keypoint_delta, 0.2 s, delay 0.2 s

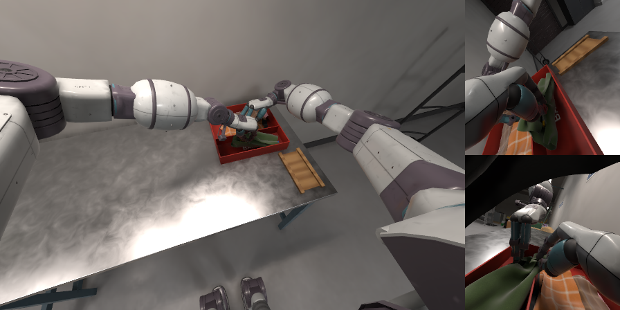R 74 587 594, -43 77 -47, -82 -55 -16, 0, tips 21 53 151, 33 68 154, 5 68 154. L 71 598 522, 11 98 16, -95 15 -26, 0, tips 22 -53 151, 25 -71 155, 9 -56 78. Base. Head -14 54. Camera 672, 0 81 58, 100 0 0

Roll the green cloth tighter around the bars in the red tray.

R500498507500501500500501500t504524489i497481491m501491496 L498495504503499510503498510t501492497i502514495m500500500 B500500500 E501500
